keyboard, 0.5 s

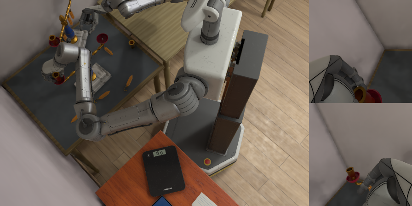R -430 1370 958, -39 59 -71, -88 0 48, 16, tips 15 28 134, 16 74 136, 7 47 80, -11 43 71. L -561 1398 725, -2 100 -2, 99 3 14, 24, tips 15 -30 134, 25 -69 135, 7 -71 135, -11 -65 132. Base. Camera 1702, -6 92 38, 100 7 0

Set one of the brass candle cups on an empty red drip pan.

R> z5 thumb -1 -5 1 index 1 6 2 middle 0 0 5 ring 0 -1 3 L> f6 w1 x15
